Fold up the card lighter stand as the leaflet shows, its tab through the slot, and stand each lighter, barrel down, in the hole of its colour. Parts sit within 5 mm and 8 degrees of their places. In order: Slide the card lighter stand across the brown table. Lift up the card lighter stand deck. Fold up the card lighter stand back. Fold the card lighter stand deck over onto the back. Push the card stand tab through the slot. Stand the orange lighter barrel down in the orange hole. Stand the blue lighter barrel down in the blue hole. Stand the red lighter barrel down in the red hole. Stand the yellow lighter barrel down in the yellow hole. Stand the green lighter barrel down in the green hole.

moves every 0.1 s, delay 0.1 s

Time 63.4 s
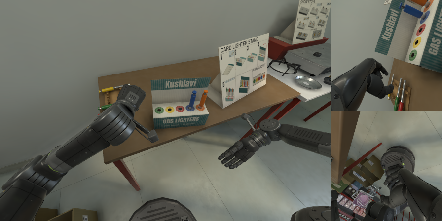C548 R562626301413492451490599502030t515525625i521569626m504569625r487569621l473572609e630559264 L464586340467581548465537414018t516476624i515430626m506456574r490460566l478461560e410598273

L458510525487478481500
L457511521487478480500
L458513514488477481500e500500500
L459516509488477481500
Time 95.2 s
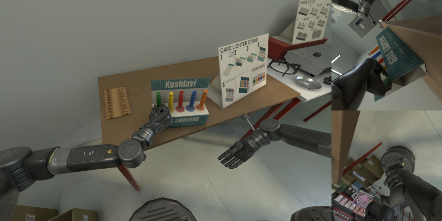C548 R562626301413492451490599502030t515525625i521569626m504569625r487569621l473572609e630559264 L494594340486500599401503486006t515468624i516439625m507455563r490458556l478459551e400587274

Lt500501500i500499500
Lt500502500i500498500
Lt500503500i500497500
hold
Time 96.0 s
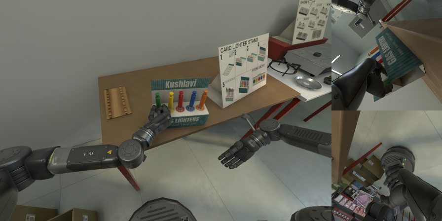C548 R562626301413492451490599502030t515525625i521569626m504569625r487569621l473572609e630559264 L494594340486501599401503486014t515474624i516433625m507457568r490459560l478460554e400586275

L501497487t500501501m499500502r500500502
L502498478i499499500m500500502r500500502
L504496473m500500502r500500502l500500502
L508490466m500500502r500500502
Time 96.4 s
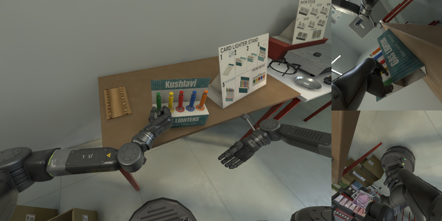C548 R562626301413492451490599502030t515525625i521569626m504569625r487569621l473572609e630559264 L494594335486501599401503486016t515475625i515431625m506457572r490459563l479461558e400588274

L515480463m500500502r500500502e515503509
L524475466r500500502
L531474474
L530478482
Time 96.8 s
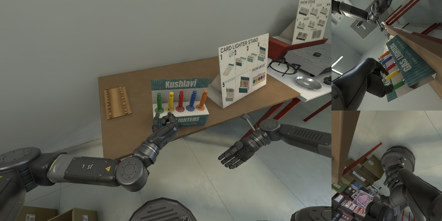C548 R562626301413492451490599502030t515525625i521569626m504569625r487569621l473572609e630559264 L503586322486501599401503486016t515475625i515431625m507457574r490460566l478461560e408590279

L522484488
L511491493
L503496497500500500500
hold
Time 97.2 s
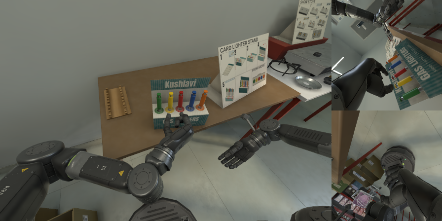C548 R562626301413492451490599502030t515525625i521569626m504569625r487569621l473572609e630559264 L509582318486501599401503486016t515475625i515431625m507457574r490460566l478461560e416590282

hold
hold
hold
hold
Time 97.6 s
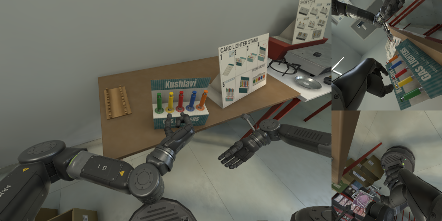C548 R562626301413492451490599502030t515525625i521569626m504569625r487569621l473572609e630559264 L509582318486501599401503486016t515475625i515431625m507457574r490460566l478461560e416590282

hold
hold
hold
hold
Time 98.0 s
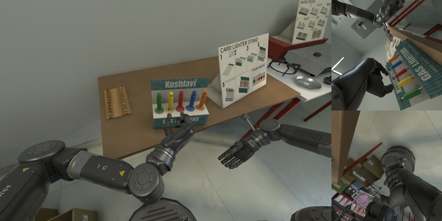C548 R562626301413492451490599502030t515525625i521569626m504569625r487569621l473572609e630559264 L509582318486501599401503486016t515475625i515431625m507457574r490460566l478461560e416590282

done
